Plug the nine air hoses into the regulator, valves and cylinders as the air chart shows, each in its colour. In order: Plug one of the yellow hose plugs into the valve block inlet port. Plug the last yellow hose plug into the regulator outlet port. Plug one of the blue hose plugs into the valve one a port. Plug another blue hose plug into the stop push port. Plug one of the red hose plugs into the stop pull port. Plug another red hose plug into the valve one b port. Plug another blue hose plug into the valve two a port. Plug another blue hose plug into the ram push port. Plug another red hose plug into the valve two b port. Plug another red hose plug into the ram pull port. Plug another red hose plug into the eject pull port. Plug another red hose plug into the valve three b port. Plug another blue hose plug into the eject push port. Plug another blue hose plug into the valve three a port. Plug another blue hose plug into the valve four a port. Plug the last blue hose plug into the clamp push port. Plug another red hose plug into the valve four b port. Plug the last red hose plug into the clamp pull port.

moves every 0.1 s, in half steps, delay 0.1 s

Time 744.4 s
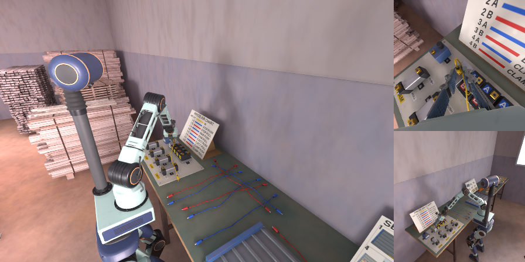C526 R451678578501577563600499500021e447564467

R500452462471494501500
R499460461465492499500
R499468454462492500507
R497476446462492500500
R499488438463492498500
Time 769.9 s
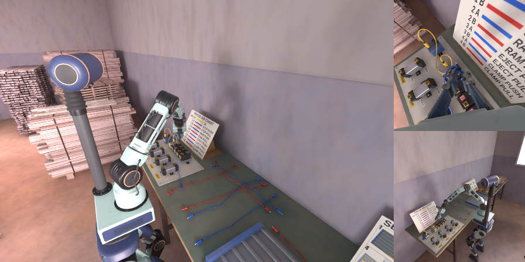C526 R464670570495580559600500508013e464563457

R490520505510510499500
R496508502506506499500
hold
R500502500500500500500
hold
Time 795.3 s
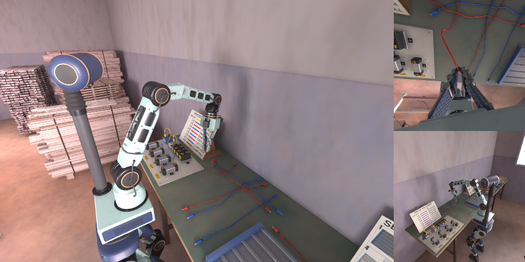C526 R516634479490598485580500441012e458546432

R544410547528504478500
R542408541527504480500
R543406537527504480500
R543402530526504478500
R541398524526504478500
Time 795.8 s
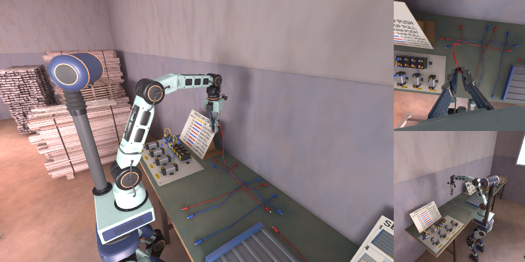C526 R528609490509599511578500437012e453542426

R539398520526504478500
R537398517526504478500
R537396512526506478500
R535394508523506479500
R537394509523504479500
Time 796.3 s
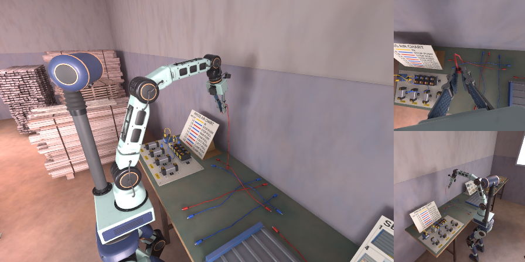C526 R538581495529590532575500434012e450540422

R536396511523504479500
R535398515523502479500
R532406521519500481500
R524432530513498487500
R514462533507498493500
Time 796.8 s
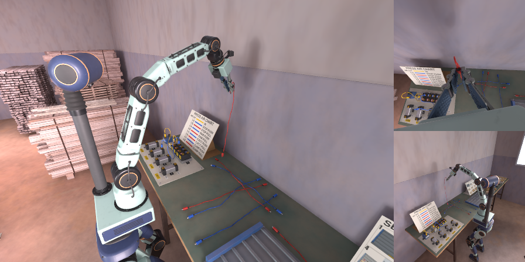C526 R547554499544577547574499432012e453541423

R504492534501496498500
R498510529499494502500
R499514521498496503500
R497506508
R499502502
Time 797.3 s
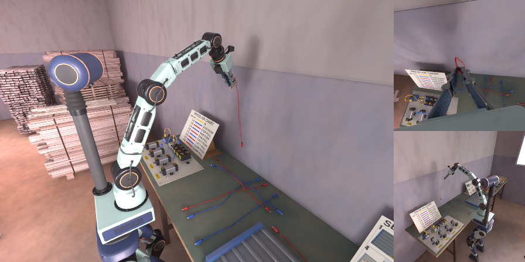C526 R548553506542576549576500435012e457544427

hold
hold
hold
hold
hold
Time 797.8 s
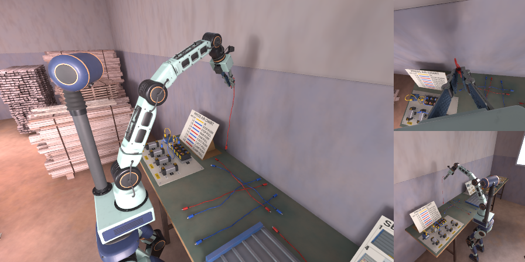C526 R548553506542576549576500435012e457544427

hold
hold
hold
hold
hold
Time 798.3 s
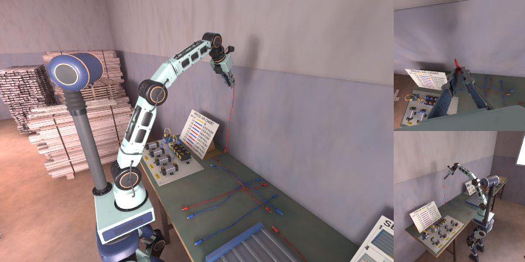C526 R548553506542576549576500435012e457544427

hold
hold
hold
hold
hold
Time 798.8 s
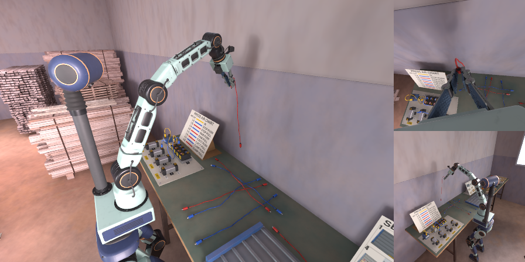C526 R548553506542576549576500435012e457544427

hold
hold
hold
hold
hold
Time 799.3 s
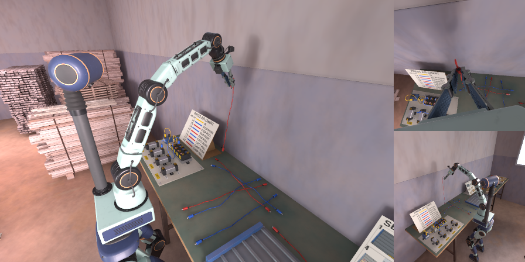C526 R548553506542576549576500435012e457544427

hold
hold
hold
hold
hold
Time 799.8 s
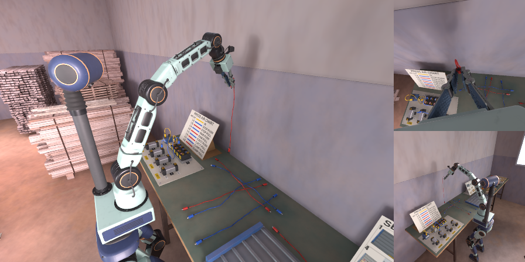C526 R548553506542576549576500435012e457544427

hold
hold
hold
hold
hold
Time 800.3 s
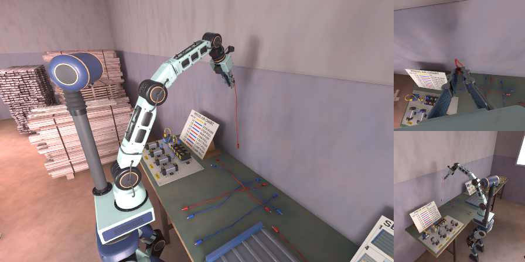C526 R548553506542576549576500435012e457544427

hold
hold
hold
hold
hold
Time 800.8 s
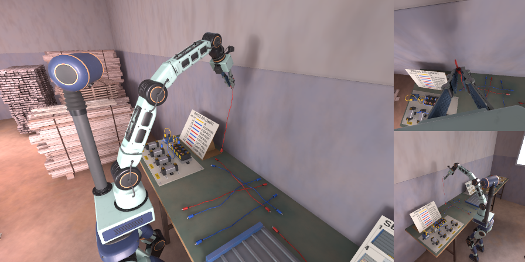C526 R548553506542576549576500435012e457544427

hold
hold
hold
hold
hold
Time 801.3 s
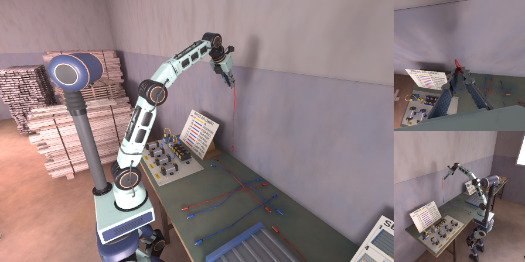C526 R548553506542576549576500435012e457544427

hold
hold
hold
hold
hold
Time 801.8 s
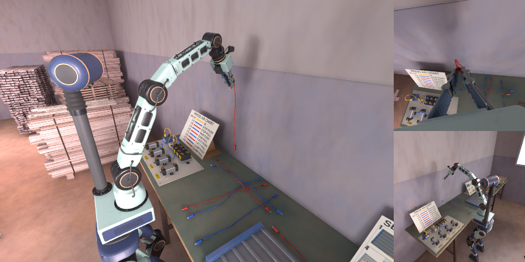C526 R548553506542576549576500435012e457544427

hold
hold
hold
hold
hold
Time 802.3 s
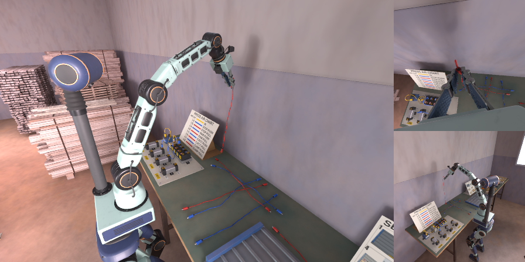C526 R548553506542576549576500435012e457544427

hold
hold
hold
hold
hold
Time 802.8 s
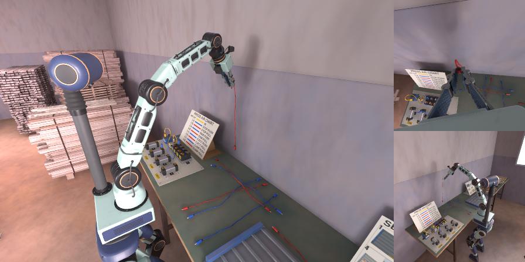C526 R548553506542576549576500435012e457544427

hold
hold
hold
hold
hold
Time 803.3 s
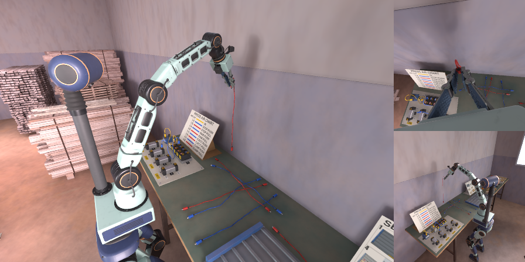C526 R548553506542576549576500435012e457544427

hold
hold
hold
hold
hold
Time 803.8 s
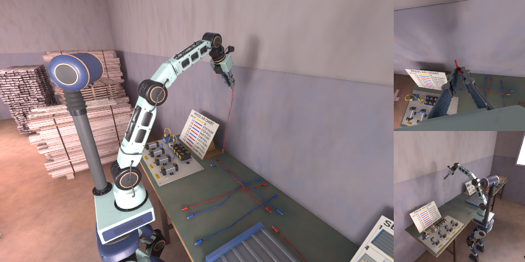C526 R548553506542576549576500435012e457544427

hold
hold
hold
hold
hold
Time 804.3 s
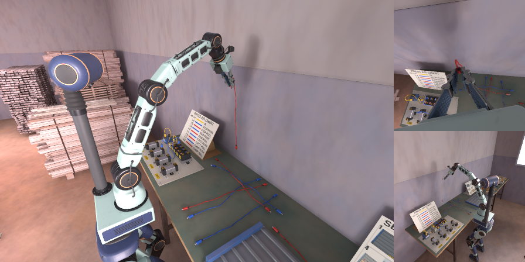C526 R548553506542576549576500435012e457544427

hold
hold
hold
hold
hold
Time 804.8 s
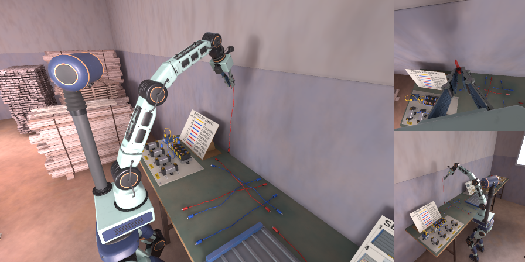C526 R548553506542576549576500435012e457544427

hold
hold
hold
hold
hold
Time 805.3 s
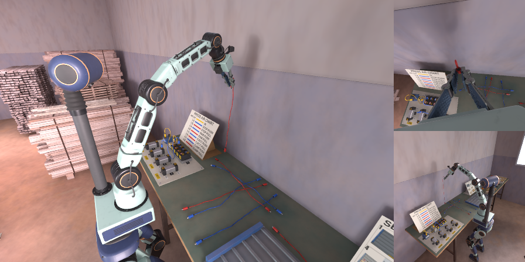C526 R548553506542576549576500435012e457544427

hold
hold
R490510482506488494500
R480526461511476490500
R470542436512470493500
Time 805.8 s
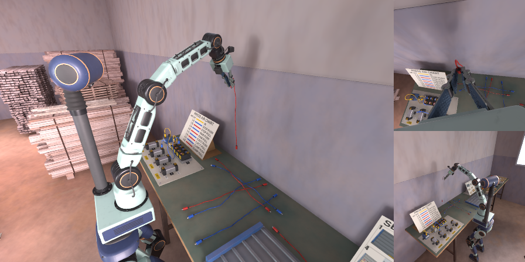C526 R547555505541574553580499440012e450540420

R467558429507466497500
R468572427500462500500
R465574425497462501500
R461576427496460502500
R458578433496460502500
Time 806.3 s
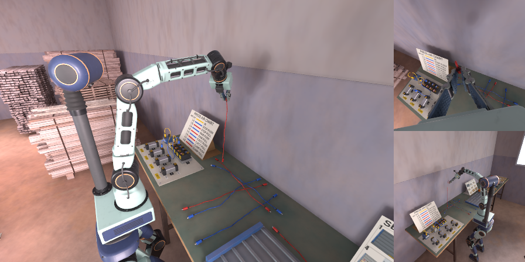C526 R537572485523570567595499468012e439536409

R454582446499460502500
R444586462502462501500
R436586481502462501500
R430586498504464500500
R426584515506466502500
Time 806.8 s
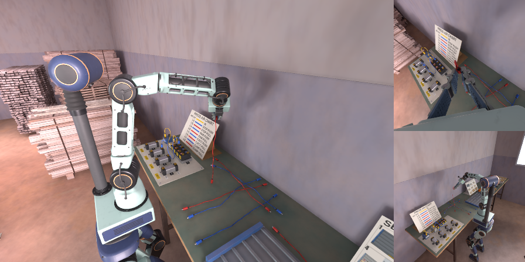C526 R522594475497569573600500504012e439536407

R426578526508470503500
R424576537508472503500
R426572545511474502500
R427566551511476505500
R427564555511478505500
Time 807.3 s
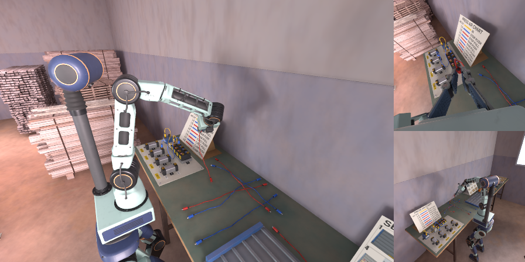C526 R502615484476561575595500530012e442537409

R429562559509480504500
R428558561509482504500
R428556561509482504500
R428556561509484504500
R426556560508484505500
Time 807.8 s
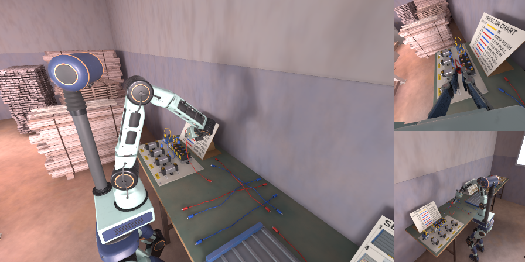C526 R483631500460553575588500547012e452540414

R422554559507486504500
R421550556505486503500
R417550556503486502500
R416548553502488501500
R411546550498492499500
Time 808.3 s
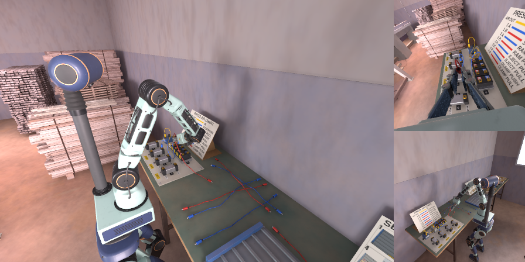C526 R461646516448547571581501559012e462545424

R407540545495494497500
R403534540493496493500
R400528533488500490500
R396522528483502486500
R398524532482502484500
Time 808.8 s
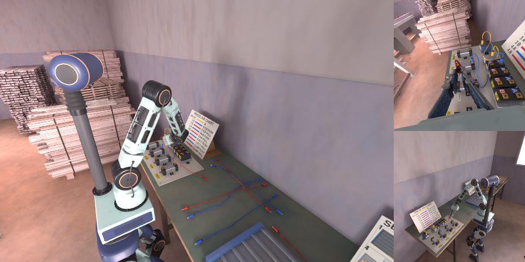C526 R435655526448555565578501562012e456545432

R406532542480500483500
R424544558481498485500
R440554571483494486500
R459558578486490489500
R476556578489490491500
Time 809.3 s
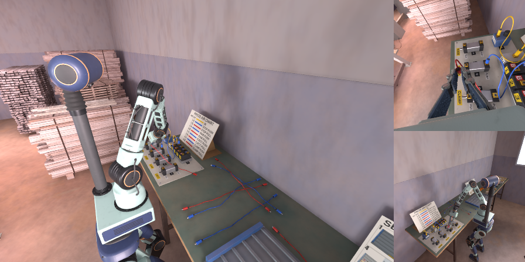C526 R413667541454572552576501565012e450551450

R492546561493492493500
R498534544496494495500
R502518523499496497500
R502506511
R502500504
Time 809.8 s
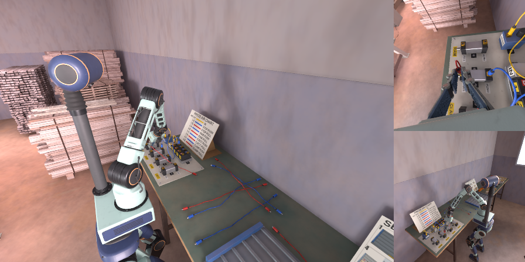C526 R411677553455577545572501570012e447559462

hold
hold
hold
hold
R500510500
R502520501
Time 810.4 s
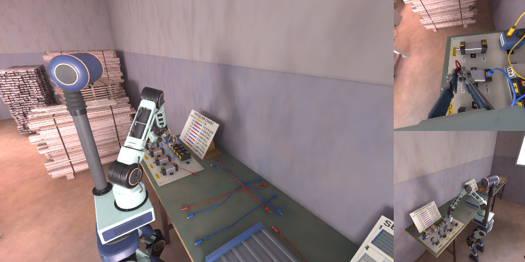C526 R411677554455577546572501570012e448559462

R502522501
R500518500
R500514500
R500514500
R500512500
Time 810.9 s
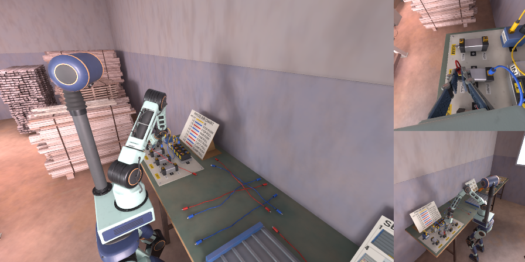C526 R411682554455577546572501570012e451563464

R501512498
hold
R501508498498500499500
hold
hold
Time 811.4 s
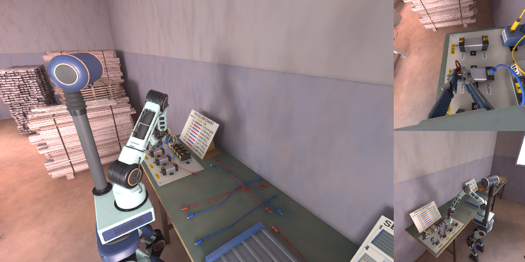C526 R411683554455576546572500570012e452563465

R499512497
R499518497
R499522497
R500524496
R500526496
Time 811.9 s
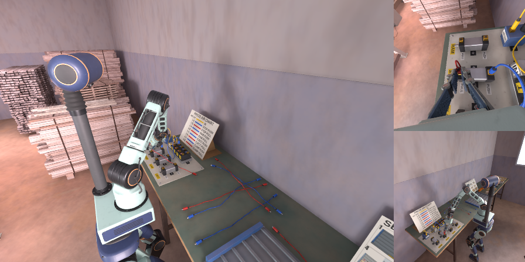C526 R411684554454576547572500570012e454565465

R500526496
R499520497
hold
hold
R499510497
R501502498
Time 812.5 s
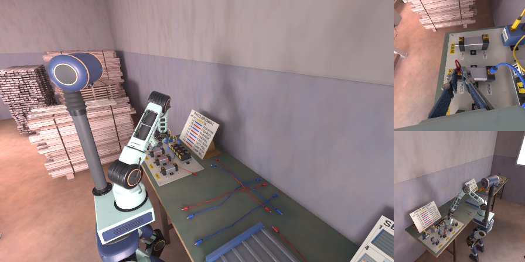C526 R411685554455576547572500570012e454565465

R501498498
R500494500
hold
hold
R501496498500500500510
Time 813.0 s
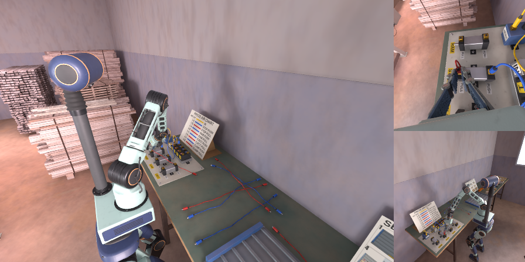C526 R411685554455577545572501570012e451564465

R501498498500500500508
R501500498
R502500497
R509482489e488482485
R517456480498498499500e473462471
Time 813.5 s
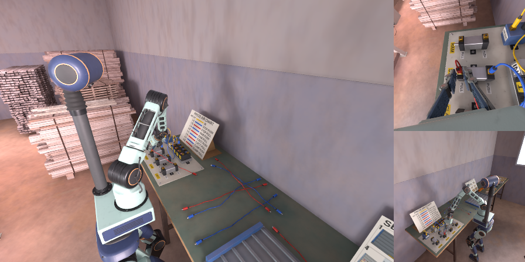C526 R412684553455577545572501570021e451562464

R515424484493494493500
R508404491487488487500
R507392493483486482500
R518392487481486478507
R534406477480484475500
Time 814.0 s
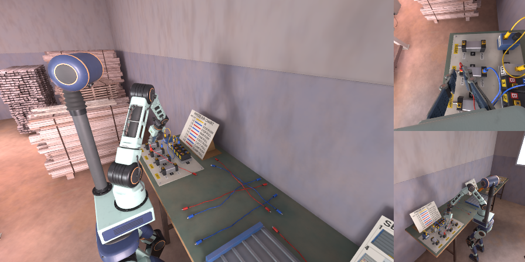C526 R415661550460585534566500575021e434549453

R547428468478484474500
R566458457478486472500
R579488446478488472500
R589512443477492469500
R592526442477496466500
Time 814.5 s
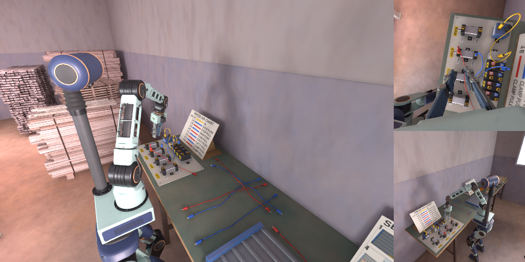C526 R432648538480597513556500583028e430547449

R590536441477500466500e484506511
R593544441477502466500
R591548444477500466500
R592550445477500466500
R592552450477502466500
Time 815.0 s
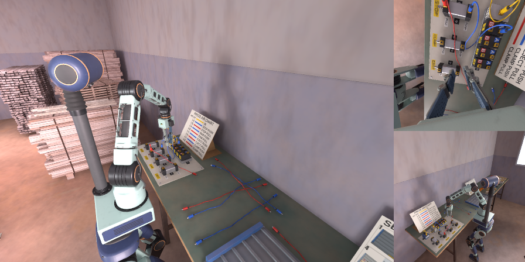C526 R456658523510599492556501583028e428549454

R590554453477502466500
R586558455477502466500
R579564458477502466500e477548559
R568570461478502467500e471558567
R556576465478502467500
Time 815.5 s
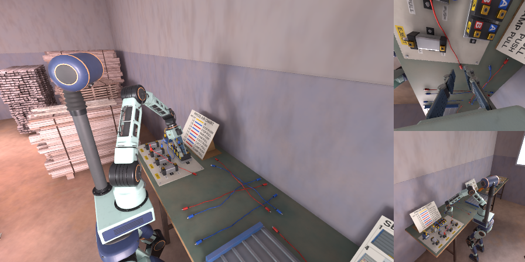C526 R479673511538588472558501581028e424560468

R540564471483502475500
R523548479487502482500
R512526489493500488500
R505512496
R500504500
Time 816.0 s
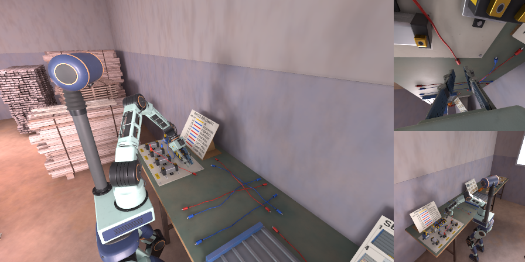C526 R487686505552576461560501580028e420571477

hold
hold
R500500500
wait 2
R510518492
R517538485
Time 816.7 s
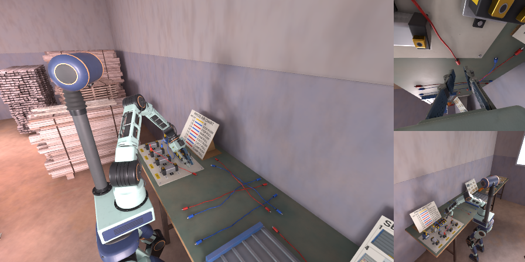C526 R487686505552576461559500581028e420572478

R520548480500498500500
R519546481
R517538485
R514528490
R507518493
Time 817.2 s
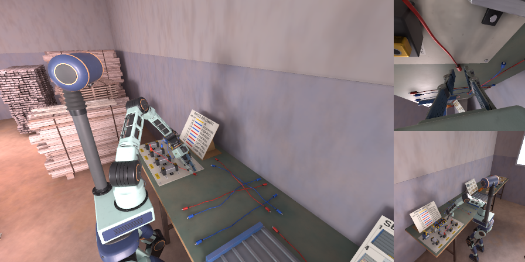C526 R492698500552576462559501581028e422577481

R502512497
R500508500
R499506502
R499506502
R499506502500500500490
R499506502500500500490
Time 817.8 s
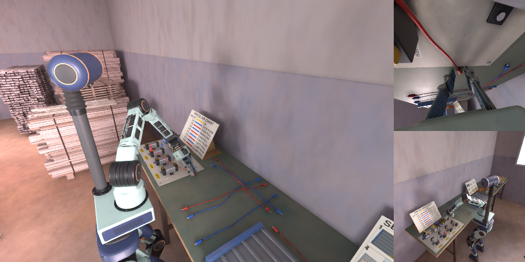C526 R493700499552576462559500581028e422578482

R499506502500500500490
R500506500502500501477
R500506500
hold
hold
